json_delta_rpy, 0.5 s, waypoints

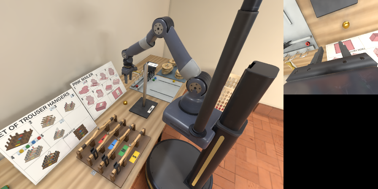R 585 73 169, 0 0 -100, -27 96 -1, 53. Base. Camera -173 708 776, 55 -58 -60, -71 -71 4

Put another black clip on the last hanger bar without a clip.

{"arm": {"position": {"x": 32.9, "y": -146.9, "z": -14.0}, "rotation": {"roll": 0.0, "pitch": -0.3, "yaw": -0.2}, "grip": 0.37}}
